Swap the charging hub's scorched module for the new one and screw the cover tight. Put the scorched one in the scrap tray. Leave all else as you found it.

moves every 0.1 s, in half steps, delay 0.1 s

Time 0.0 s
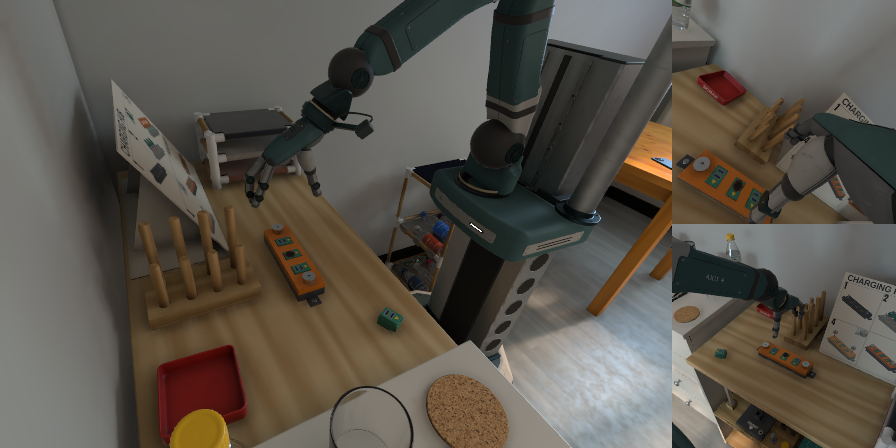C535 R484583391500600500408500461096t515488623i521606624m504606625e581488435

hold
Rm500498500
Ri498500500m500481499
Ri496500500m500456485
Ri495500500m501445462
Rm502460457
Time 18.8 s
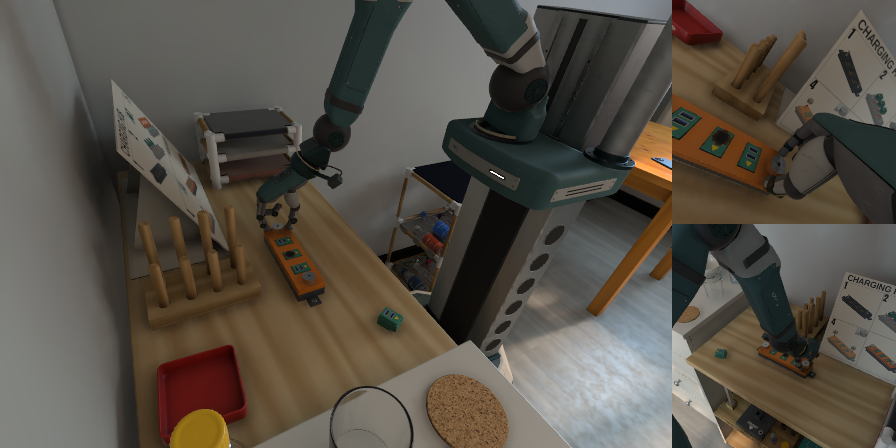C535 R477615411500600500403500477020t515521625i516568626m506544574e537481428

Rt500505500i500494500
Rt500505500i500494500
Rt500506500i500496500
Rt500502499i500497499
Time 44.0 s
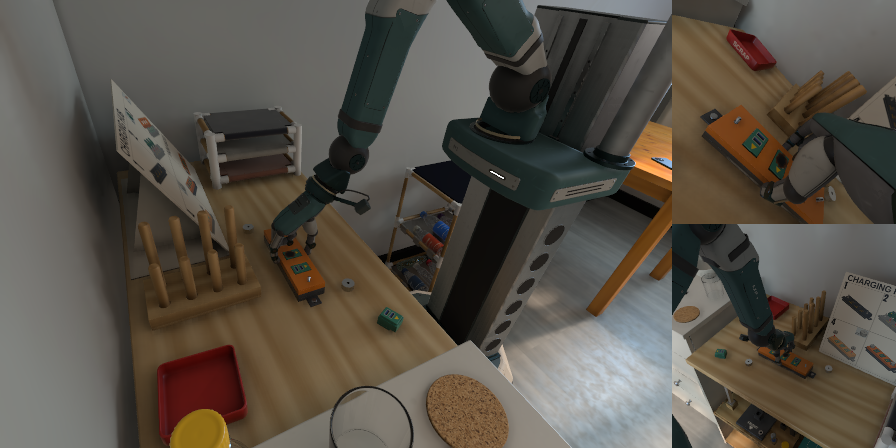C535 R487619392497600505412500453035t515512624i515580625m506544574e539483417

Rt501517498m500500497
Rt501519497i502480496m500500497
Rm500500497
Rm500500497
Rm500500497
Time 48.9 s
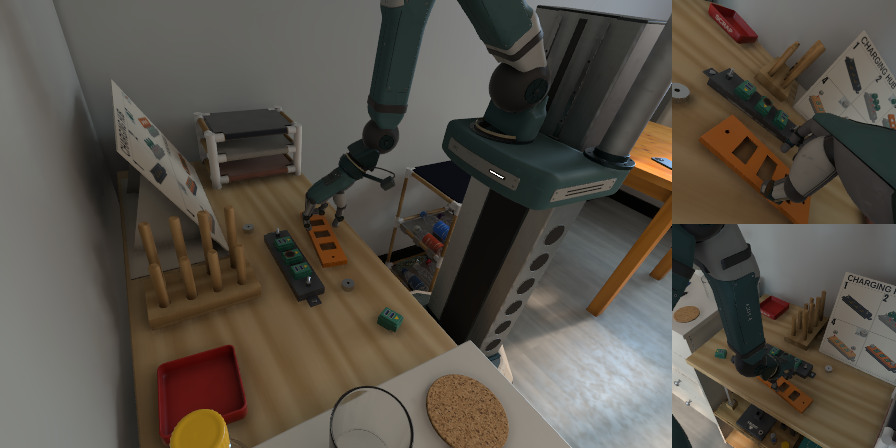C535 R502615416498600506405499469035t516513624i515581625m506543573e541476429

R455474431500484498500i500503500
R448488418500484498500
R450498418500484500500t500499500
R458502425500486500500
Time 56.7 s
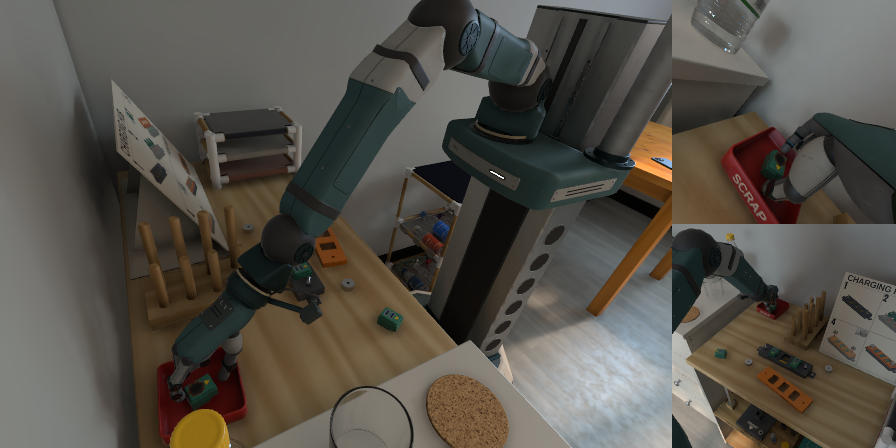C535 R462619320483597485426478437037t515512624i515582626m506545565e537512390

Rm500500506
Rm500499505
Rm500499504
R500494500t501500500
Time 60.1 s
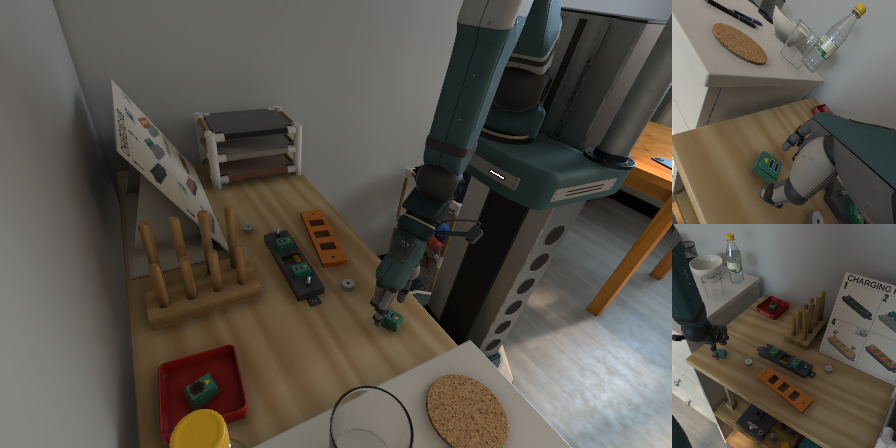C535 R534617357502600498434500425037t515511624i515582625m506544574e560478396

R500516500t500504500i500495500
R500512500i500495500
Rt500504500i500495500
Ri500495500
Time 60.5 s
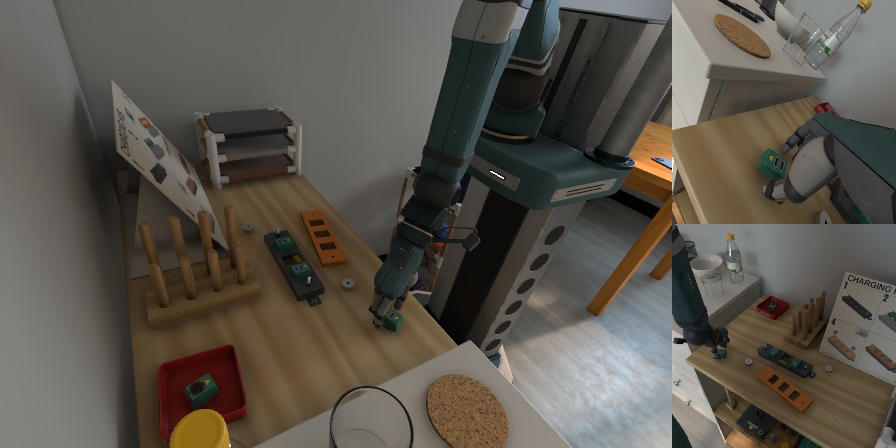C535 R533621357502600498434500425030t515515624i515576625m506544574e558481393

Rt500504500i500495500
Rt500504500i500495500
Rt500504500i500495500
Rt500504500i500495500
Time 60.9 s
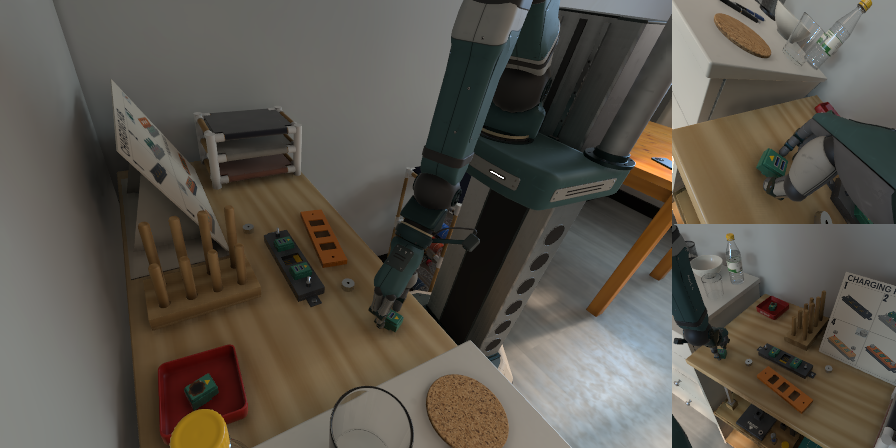C535 R533621357502600498434500425022t515520624i515570625m506544574e558481393

Rt500504500i500495500
Rt500504500i500495500
Rt500504500i500494500
Rt500501500i500499500
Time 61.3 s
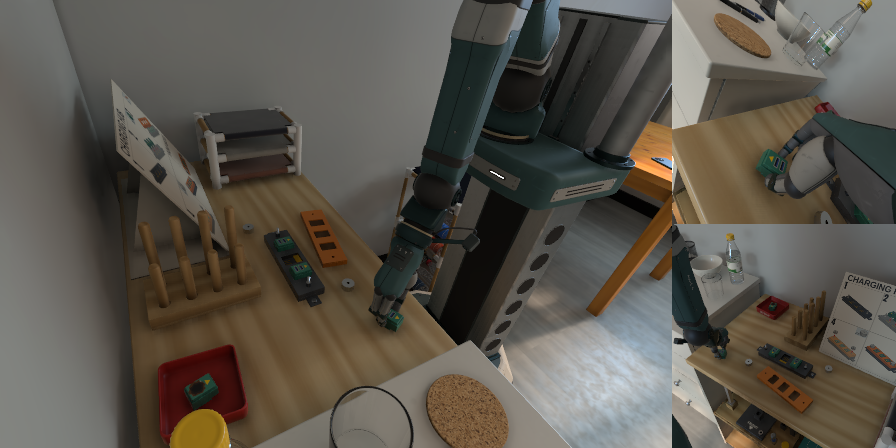C535 R533621357502600498434500425016t515524624i515565626m506544574e558481393

Rt501503499i501496498m500500499
Rt501505499i501494498m500500497
R500502500502494502500t501506499
R502502500507482509500t500506499m500500497
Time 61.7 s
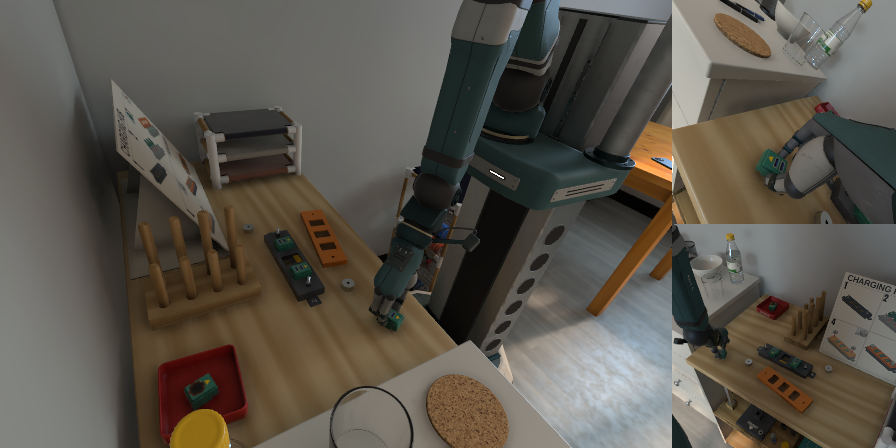C535 R533621357502600498434500425015t515524624i515564625m507544572e558481393

R504502498512470517500m500500497
R504502496516460524500m500500497
R506502497517452530500
R508504499516446536500m500500497
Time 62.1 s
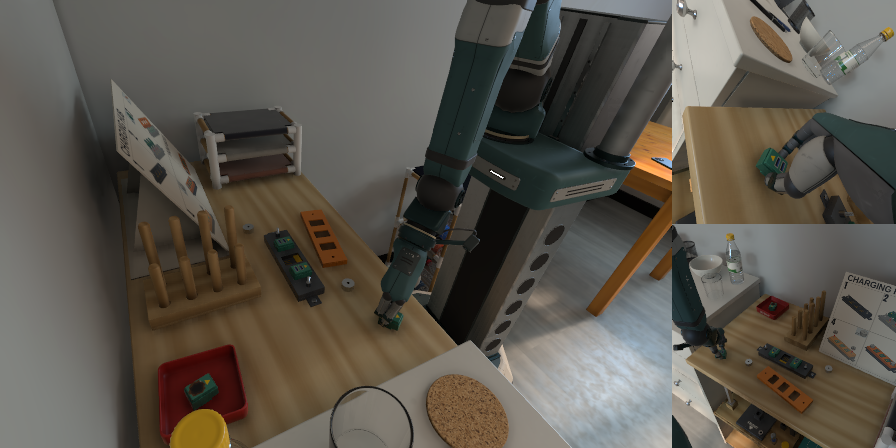C535 R533621356488599506453500412014t516525624i515564625m507544569e559482392

R510504501514446540500
R510506501511448543500
R508506501507452545500
R508506503504460543500
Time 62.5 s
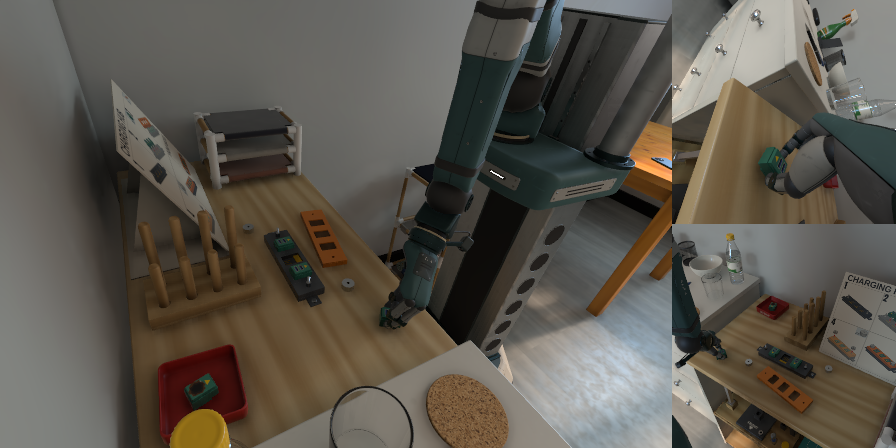C535 R534621357458591505489500401014t515525624i515564625m507544566e560484389

R506504503501472532500
R504504502500486516500
hold
R500500500
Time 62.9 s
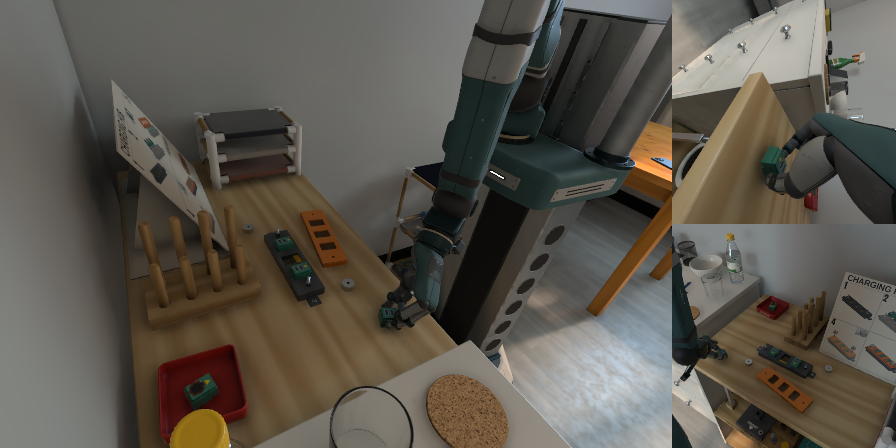C535 R534622357441581497506500400014t515525624i515564625m507544566e559488385

hold
Rt500503500i500497500
Rt500501500i500499500
Rt500498500i500502500
Rt500496500i500504500
Rt500491500i500512500m500500502
Rt500483500i500521500m500499503
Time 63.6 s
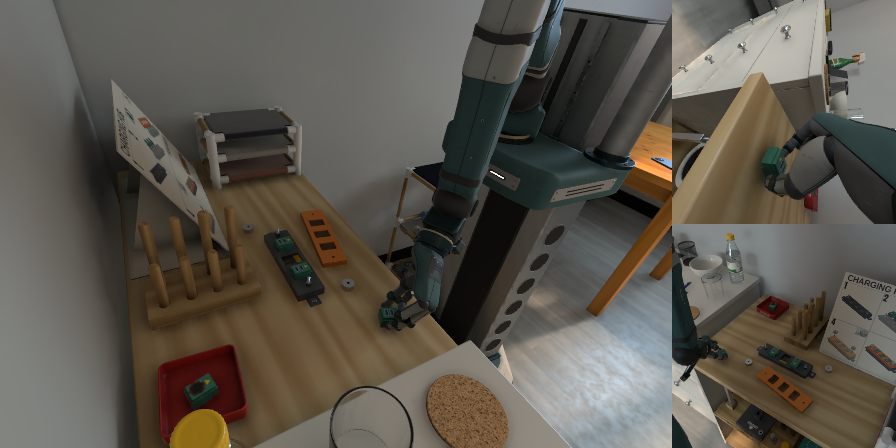C535 R535622357442581497505500400019t514522624i515567626m507544566e559488385

Rt501487500i500517500m500500506
Rm500500505
Rm500500504
hold
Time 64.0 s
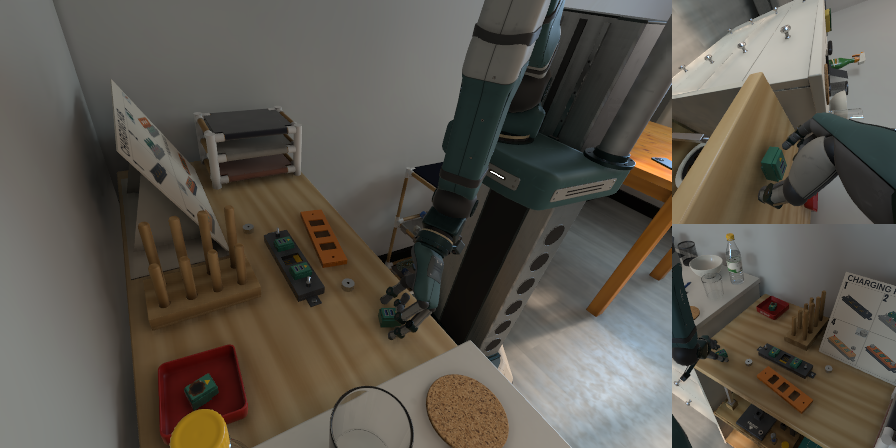C535 R534622357442581497505500400042t515507624i515586626m507543573e559488385

hold
R500496500
R500488500m499500501
R500478500
R500476500496506496500
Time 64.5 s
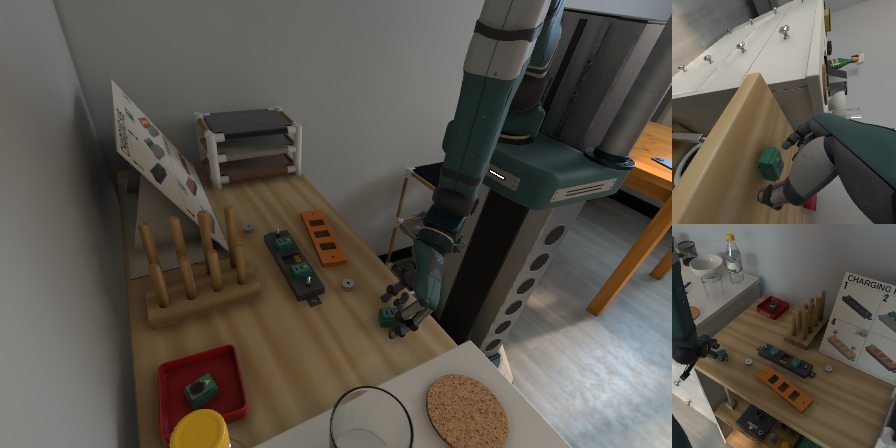C535 R534620357442581497505500400043t515507624i515586626m506543574e560487386

R498482500489518487500
R496492502481530474500
R494494501474542465500
R494494503468550458500
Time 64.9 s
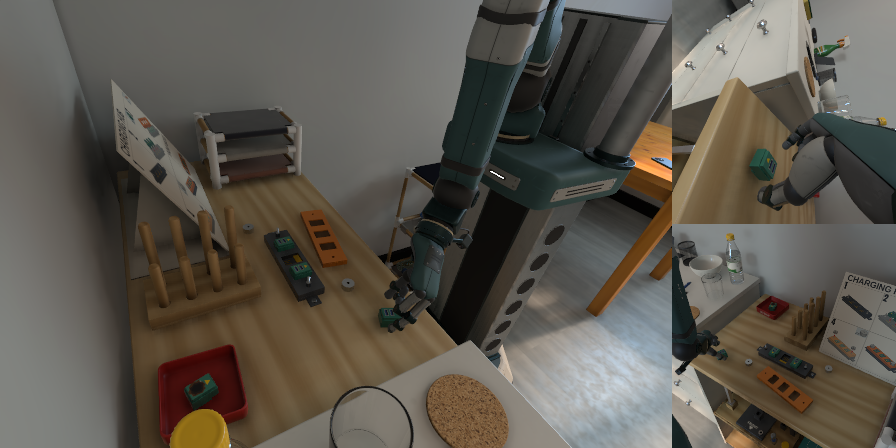C535 R534617357452588497490491401043t515507624i515586626m506543574e561484389

R494494503464554456500
R495496506462554456500
R495496506462556456500
R495496508462556456500
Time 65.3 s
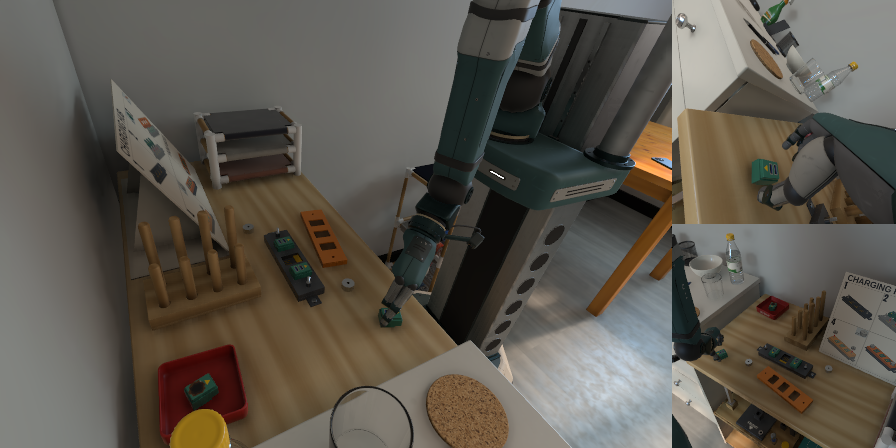C535 R535616357479597487449478417043t515507624i515586626m506543574e559483391

R495496508462554456500
R495498508462554456500
R495498508460554458500
R497500508462550460500
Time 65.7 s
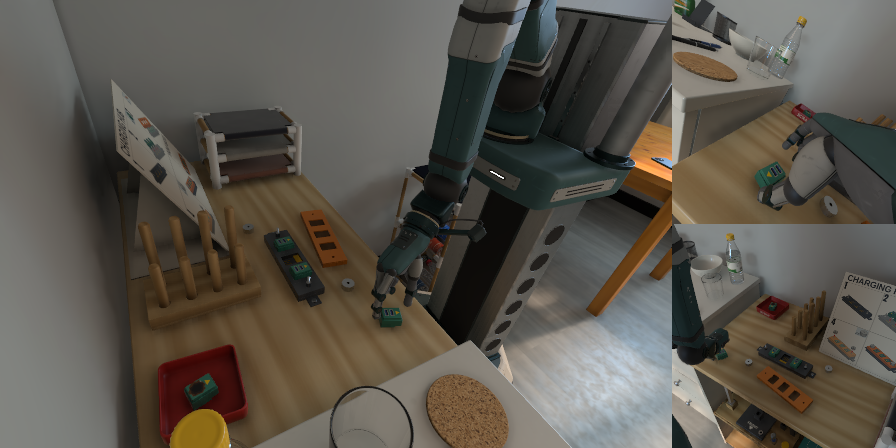C535 R535616357501594466416482449043t515507624i515586626m506543574e556484392

R497500506466544464500
R497500506473536469500
R498500504478528478500
R500500504485518486500
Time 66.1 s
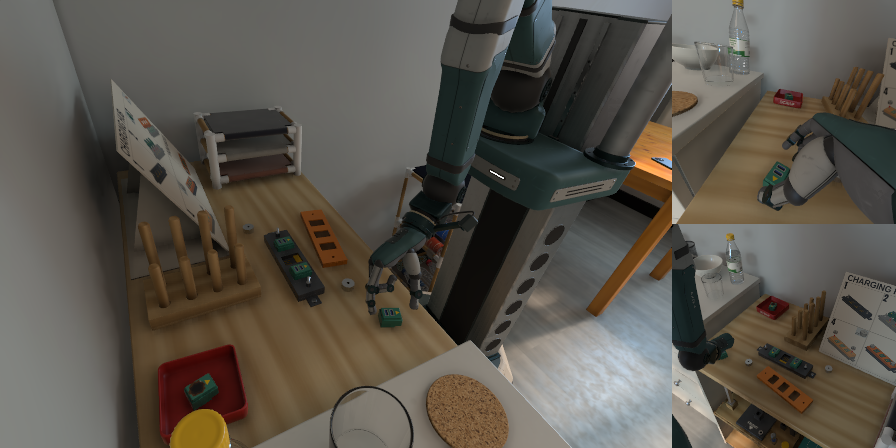C535 R535615358509583444402497479043t515507624i515586626m506543574e554486392

hold
hold
hold
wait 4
R500508502502500500500t500505500i500496500
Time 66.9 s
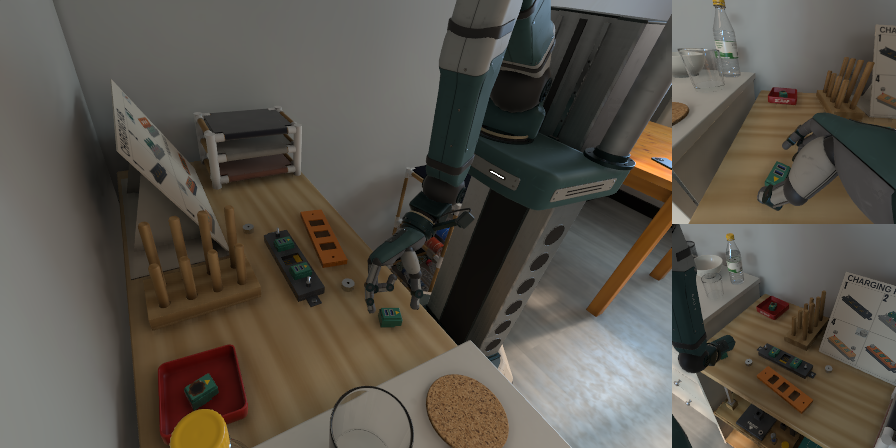C535 R535615358509580440401500484043t515507624i515586626m506543574e553487391

R498518504504498500500
R498522502
R500522500t500504500i500496500
R500518500i500496500
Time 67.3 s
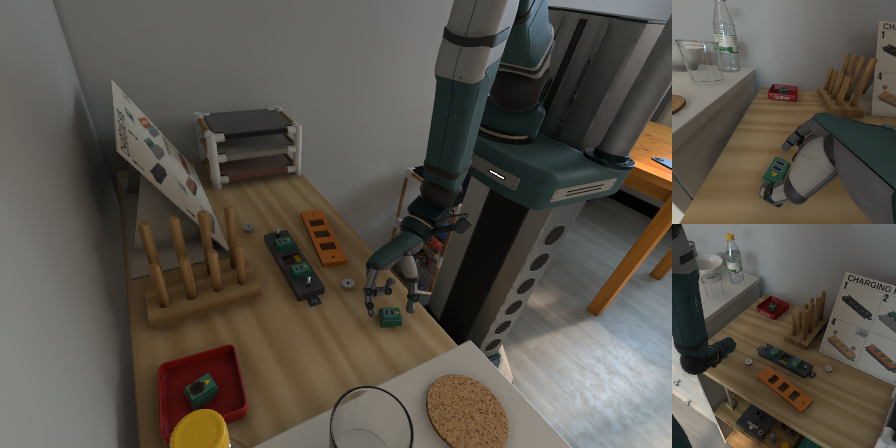C535 R534618358510581442401500483036t515511624i515582626m506543574e552490390

R500512500t500503500i500495500
R500506502t500503500i500495500
Rt500504500i500494500
Rt500504500i500494500
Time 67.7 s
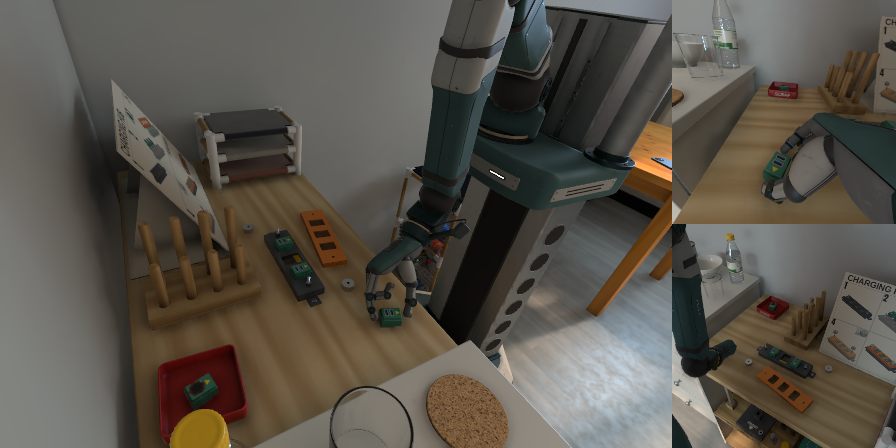C535 R534621358510581442401500483030t515515624i515577626m506543574e550493389

Rt500504500i500494500
Rt500504500i500493500
Rt500504500i500493500
Rt500501500i500497499
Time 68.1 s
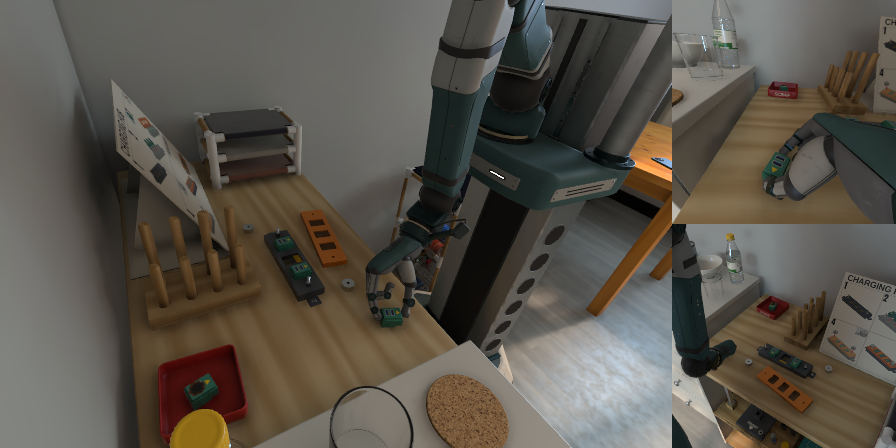C535 R534621358510581442401500483022t515519624i515570626m506543574e550493389

Rt500504499i500495498m500500499
Rt500506499i500494498m501500497
Rt500507499
Rm500500497
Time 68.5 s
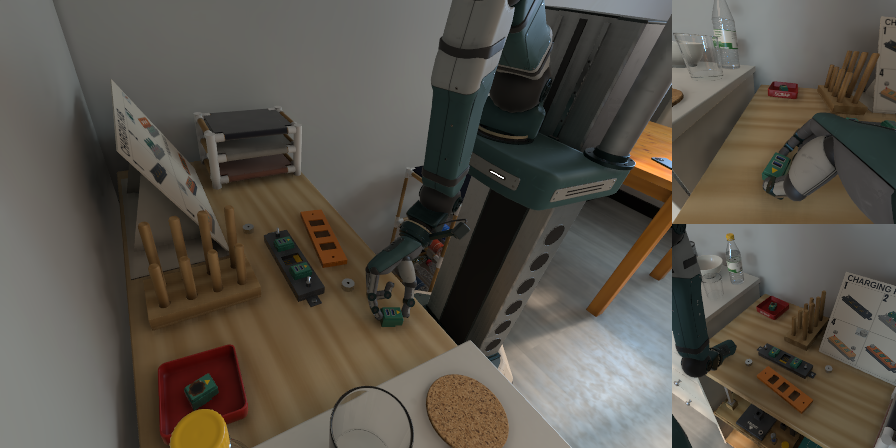C535 R534621358510581442401500483022t515519624i515569625m506543572e550493389

Rm500500497
R500500498508494501500t501505499m500500497
R498498496522484504500i501496499m500500497
R499498494533472508500t500504500m500501498
R499496492541460512500i501496500
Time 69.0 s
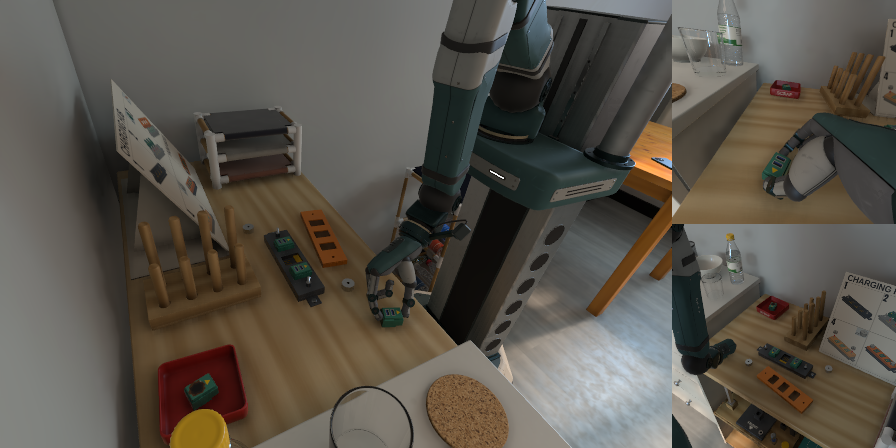C535 R534621358511584447402500478022t516519624i515569625m507543568e551491390

R501496492542454517500
R501498492542448519500m500500501
R501500492540444522500
R503500492535442526500
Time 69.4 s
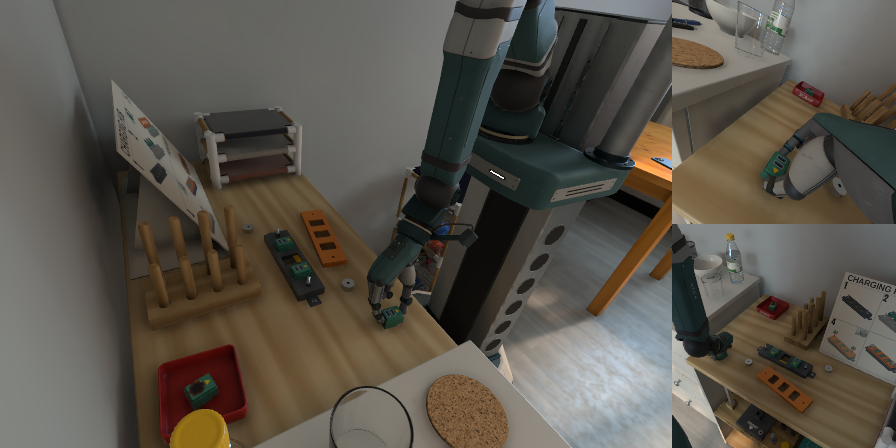C535 R534621358512597478414499449022t516519625i515569626m507544567e556483393

R505500492530444525500
R507500495523448527500m500500501
R506500497519454526500i500496499
R506502497516460524500
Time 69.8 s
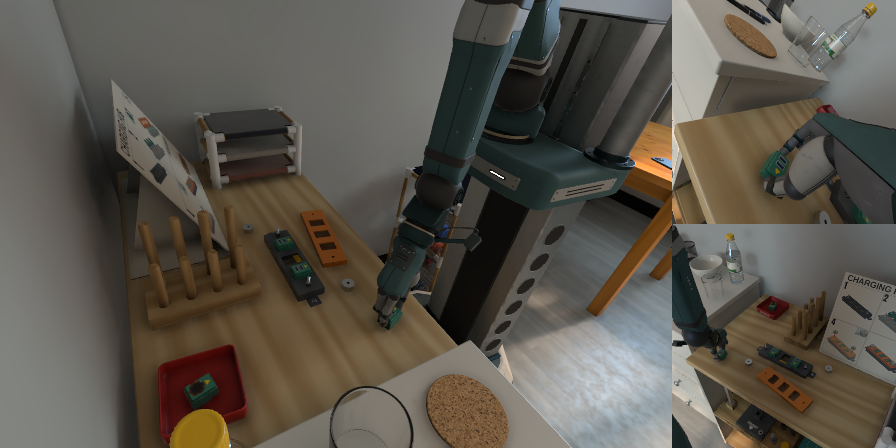C535 R534621357498600501440500420022t515519625i515569626m507544568e559481393

R504502496510472517500
R502502498505486509500
hold
R500500500
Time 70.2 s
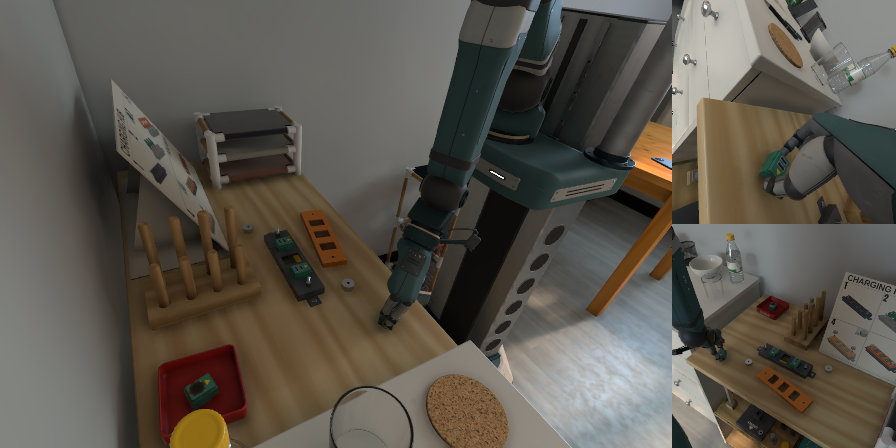C535 R535621357484598507458500409022t515519625i515569625m507544569e560481392

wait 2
Rt500506499i501495499
Rt500507499i501493499m500500499
R500494500t500508499m500500498
R500488500m500500497
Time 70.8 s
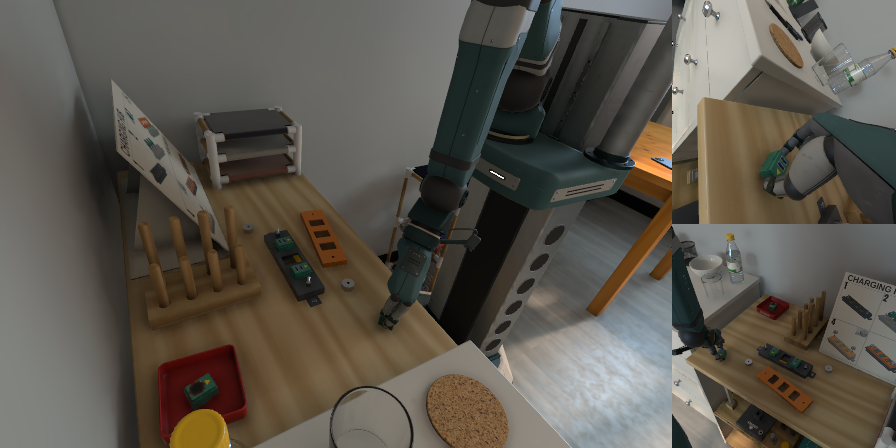C535 R535621357484598507458500409022t515520625i515569625m507544569e560481392

R500478500
R498468502m500501498
R489458509500504500500
R474456521500510500500
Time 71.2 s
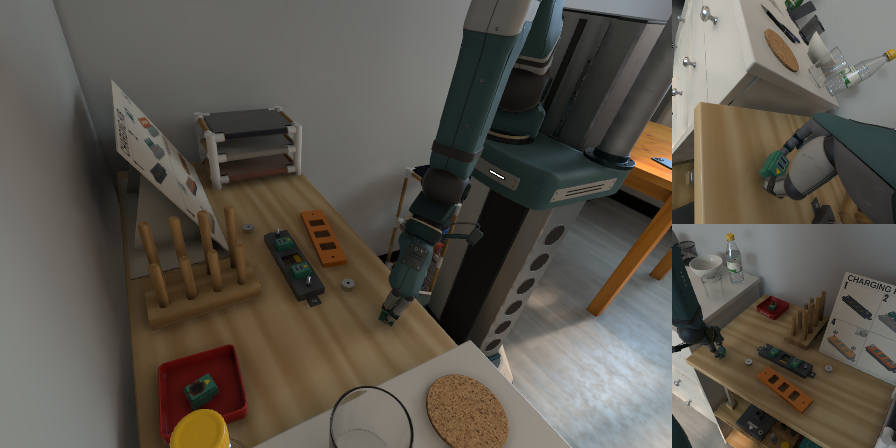C535 R535617357484598507458500409022t515520625i515569626m507544565e562478394

R445466540498520498500
R419482558498530498500
R402494570498534498500
R395498575498536498500
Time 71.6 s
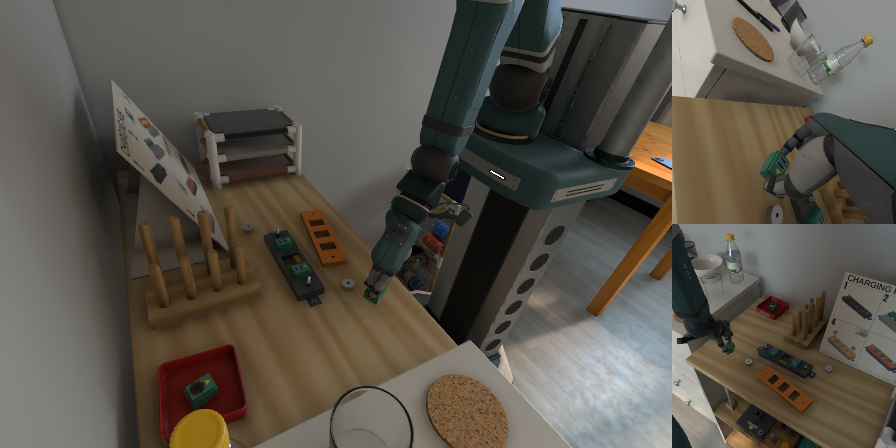C535 R525610364486599508447499415022t515520625i515569626m507545565e560473403

R395500577498536498500
R395500579498536500500
R399500578498532500500
R404500574498530500500
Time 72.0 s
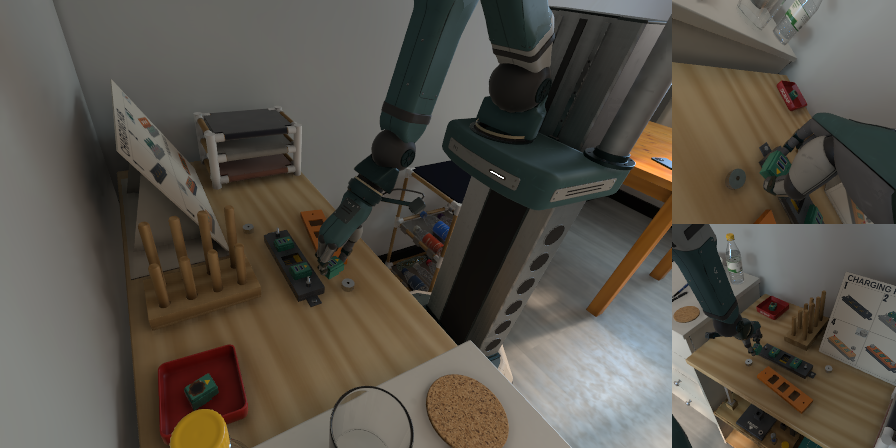C535 R505610378490599509427499431022t515520625i515569626m507545565e552474411

R419500562498524500500
R438502550500518500500
R465512530500510500500
R486524515t502507499
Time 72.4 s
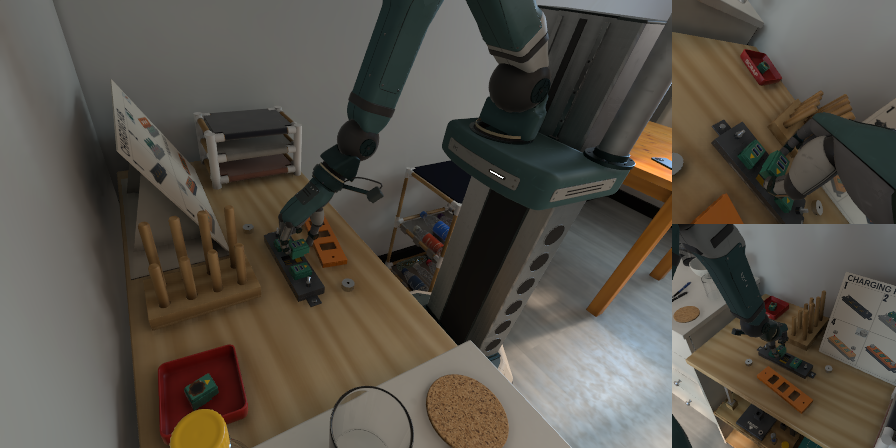C535 R489610390493599509417499445022t515520625i515569626m507545565e545476418

R498528504
R500520502
R500510502500500502500
hold
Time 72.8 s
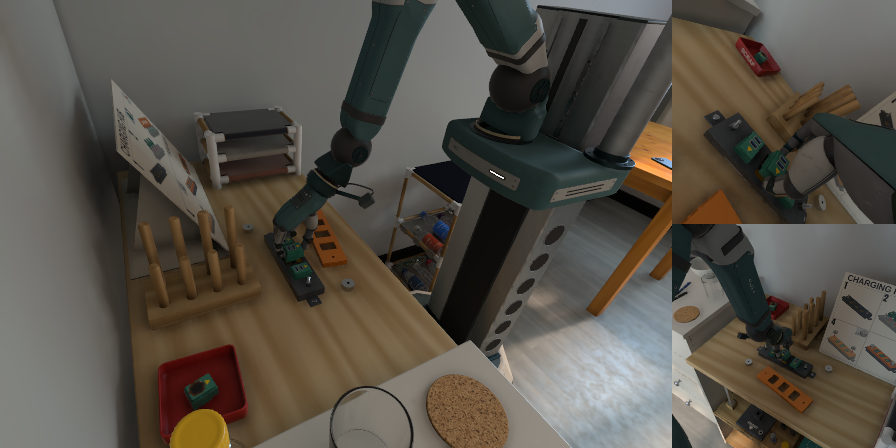C535 R487615391493599510416499446022t516520625i515569626m507545565e541480417

hold
hold
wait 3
R500504500502498500500
R500506502502498502500
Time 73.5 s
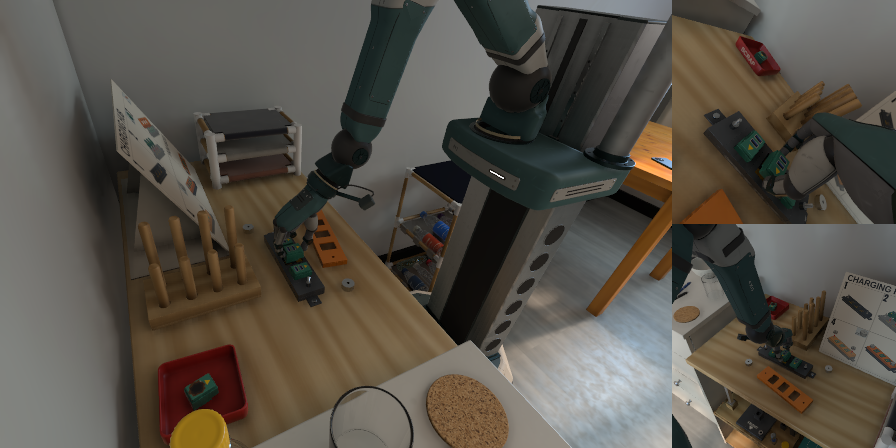C535 R487615391492599509416499446022t516520625i515569626m507545565e541480417

R500508502
R500508500
R500506500t500507498
hold
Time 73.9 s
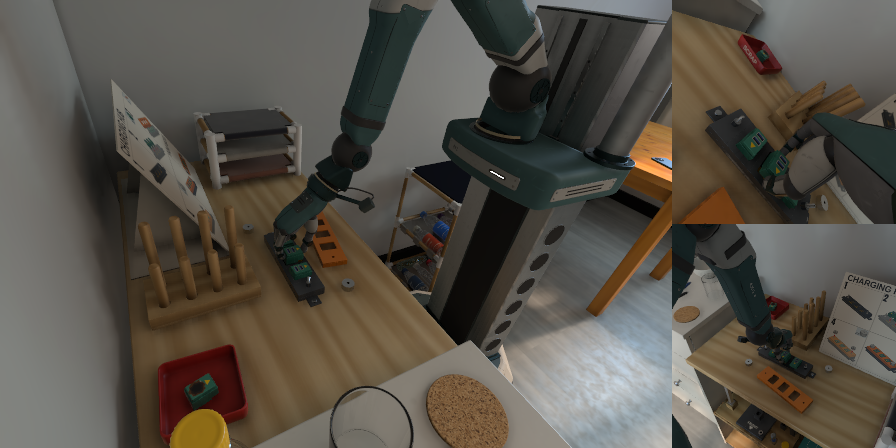C535 R487617392491599510416498445022t516520625i515569626m507545565e540481417

R500502498500498500500
R499502494
R497500494
R494500495
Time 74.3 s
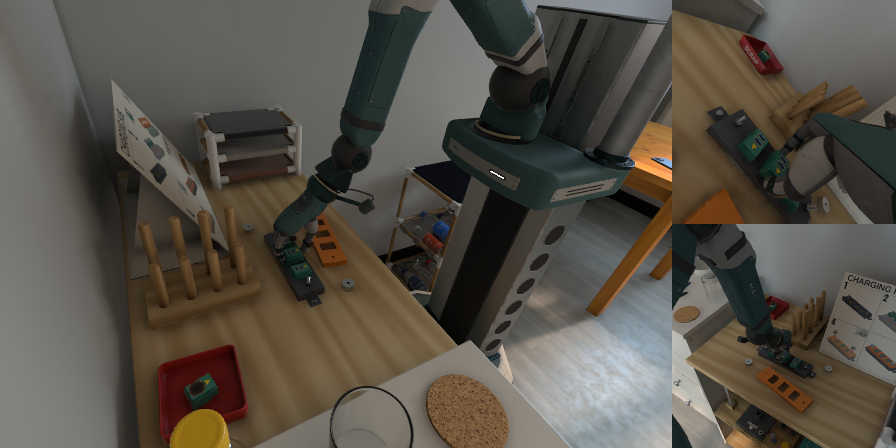C535 R487617391491599510417498445022t516520624i515569626m507545565e540482417

hold
R496504500
R498510502
R500514504
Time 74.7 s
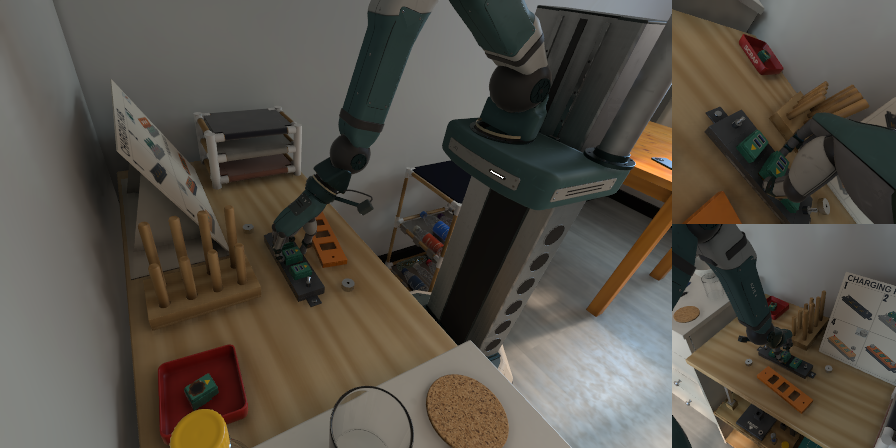C535 R486618391491599510417498445023t516519624i515568626m507545565e540482416

R502510502500500500500
R502506502
hold
hold
Rt499507500
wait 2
Rt499504499i500497499
Rt500500499i500499500
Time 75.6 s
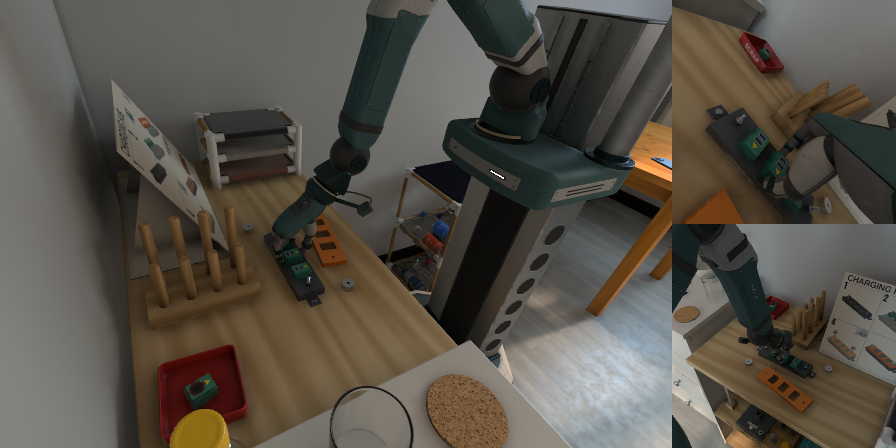C535 R486618391491599510417498445022t516519624i515568626m507545565e539483416

Rt500497500i500502500
Rt500496500i500504500
Rt500490500i500515500m500500502
Rt500478500i501530499m500499505
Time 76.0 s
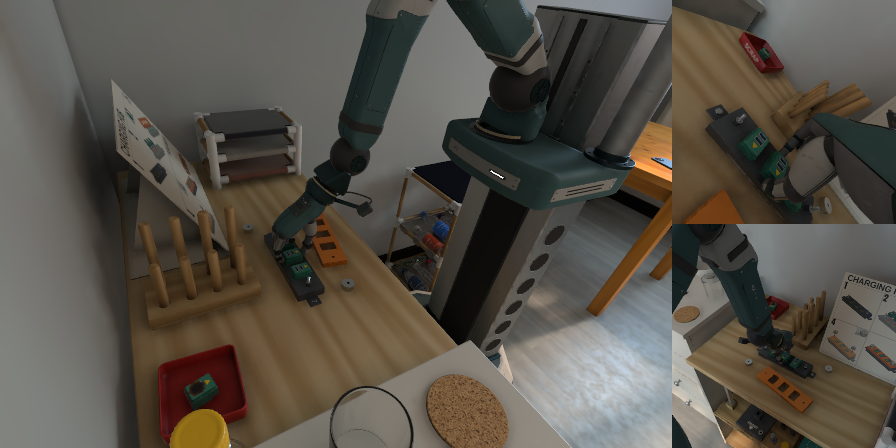C535 R486619391491599510417498445026t516516624i515568625m507545565e539483416

Rt500484500i501527499m500500506
Rt499493500i500511499m500500506
Ri499499500m500499504
Rt500502500m500499503
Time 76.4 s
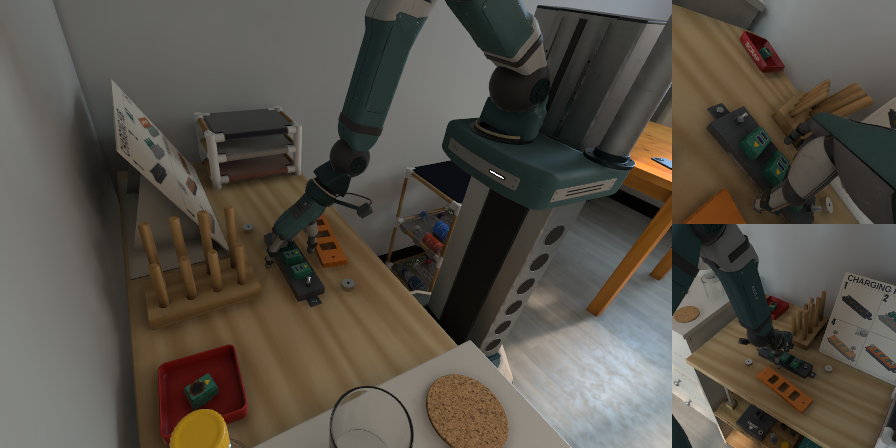C535 R486619391491599510417498445057t515499624i516597625m507544571e538484416

R500498500
R500494500
R500486500
R500478500
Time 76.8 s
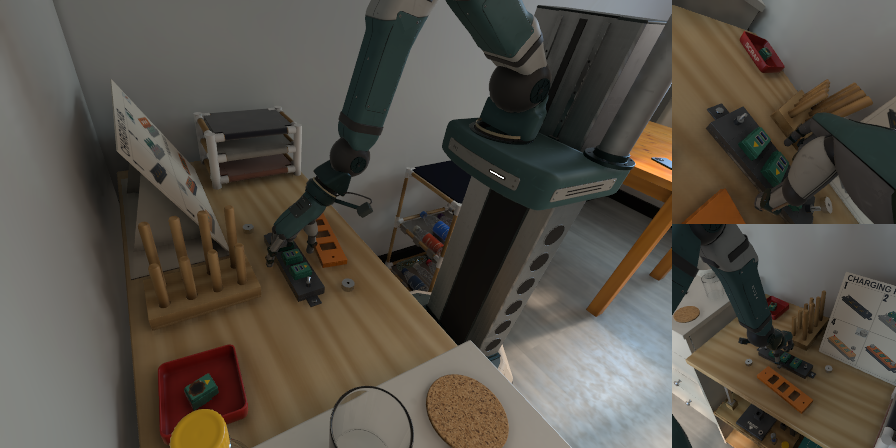C535 R486619391491599510417498445053t515501624i515594625m507543574e539483416

R503468506500502500500
R508462515498504500500
R520466534498510498500
R536480560496516496500
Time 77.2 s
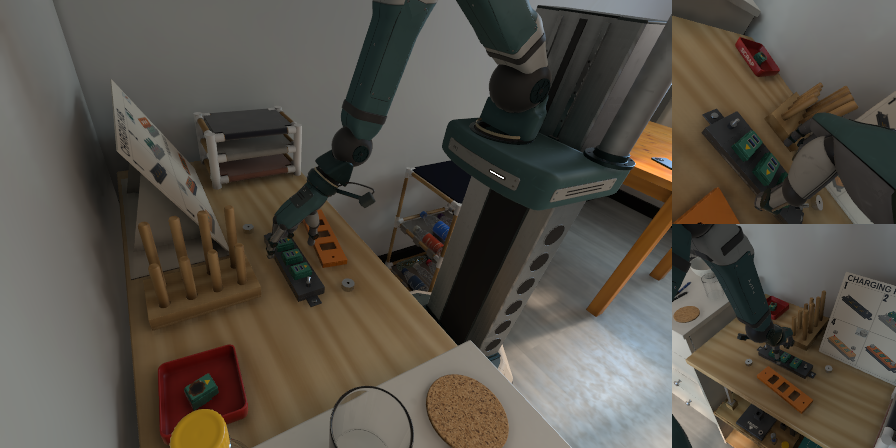C535 R487613392491599510416498446053t515501624i515594625m507543574e542478418

R548492579494522495500
R553500588494526495500
R550510582494524495500
R541522569496522496500
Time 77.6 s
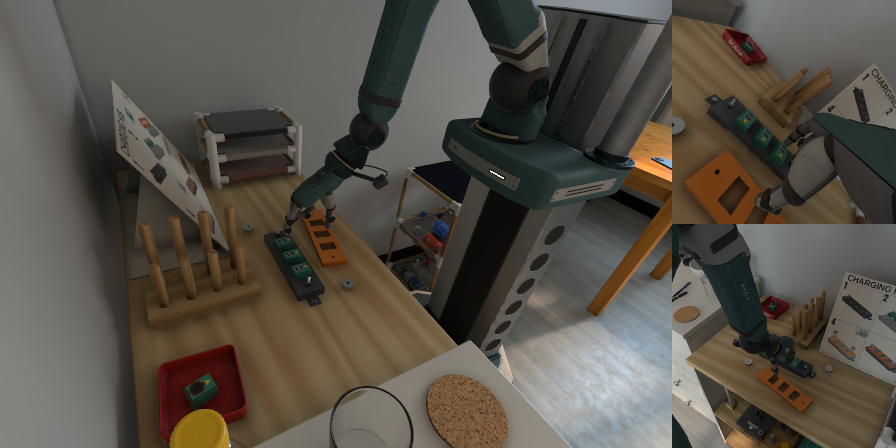C535 R496610406495600507409499459053t515501624i515594625m507543574e546473425

R527530549498514498500
R511536525
R501528508500502500500
R500516502
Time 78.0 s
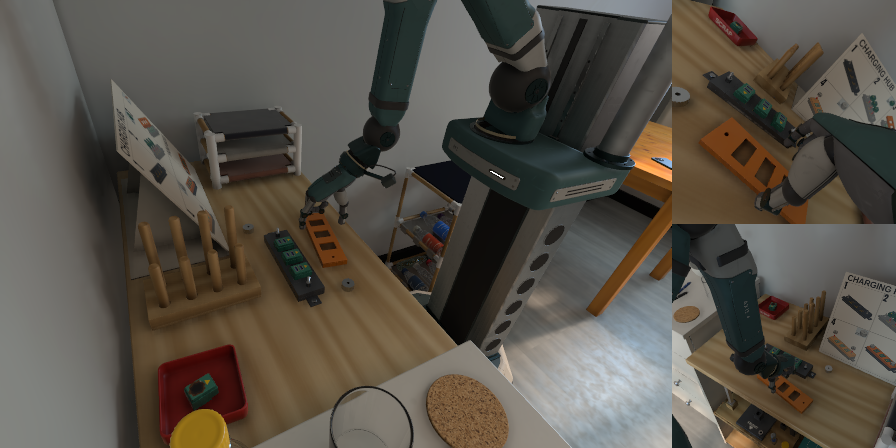C535 R502616416497600506405499469053t515501624i515594625m507543574e542476429

hold
R500500502
hold
hold
hold
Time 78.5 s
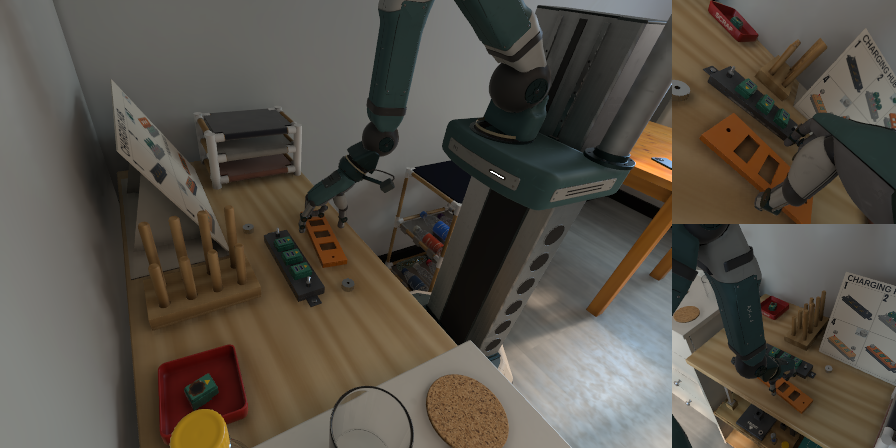C535 R502618417498600506405499469053t515501624i515594625m507543574e540478429

hold
R500508500t500506500i500494500
R502518500
R502522500i500494500
R502522500t500505500i500494500
R500518500t500505500i500494500
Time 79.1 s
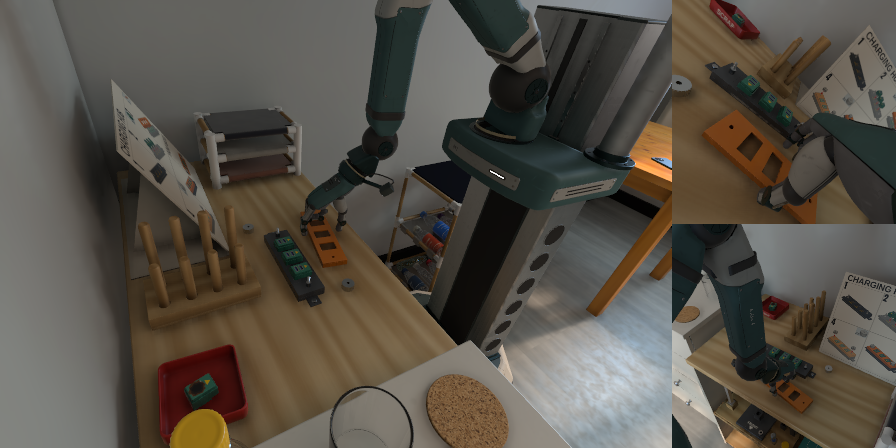C535 R502620417498600506405500469045t515506624i515588625m507543574e538480428

R500514500t500505500i500494500
Rt500504500i500494500
Rt500504500i500495500
Ri500499500
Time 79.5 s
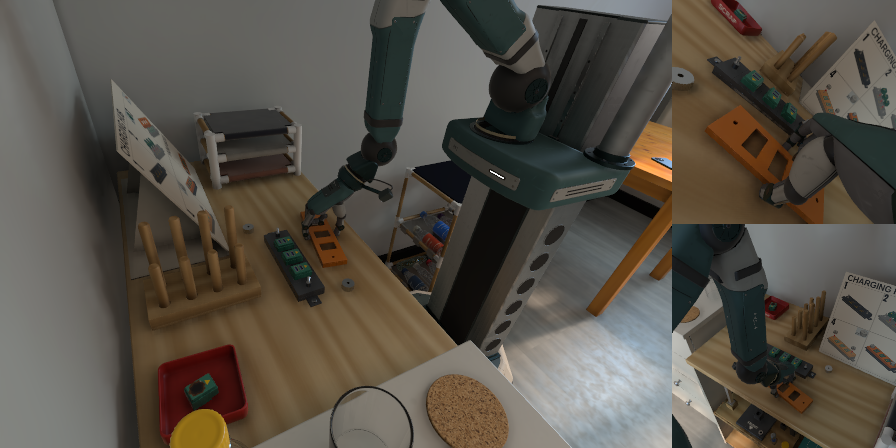C535 R502623417498600506405500469036t515511624i515580625m507543574e536483428

Rt500505500i501494500
Rt500512499i501487499m500500497
Rt501518498i502481497
Rt501518498m500500497
Rt501520497i502481496m500500497
Rm500500497
